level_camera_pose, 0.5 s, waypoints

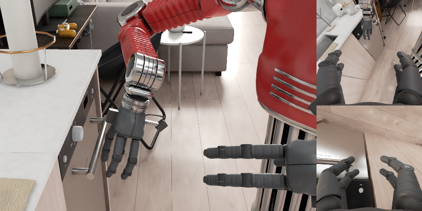R -106 549 699, -32 93 -20, 26 -12 -96, 61, tips 18 -42 147, 18 35 147, -18 35 147, -18 -35 147. L 135 352 435, -57 53 62, 82 41 40, 126, tips 18 74 147, 18 -74 147, -18 -74 147, -18 74 147. Camera 1329, 0 49 87, 100 1 0
R474637425468593480526488404061t500500500i500500500m500500500r500500500 L534588359443553562582541540126t500500500i500500500m500500500r500500500

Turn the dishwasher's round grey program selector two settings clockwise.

R471643427439575476514480403043t500510499i500492499m500492499r500508499 L534588359443553562582542540126
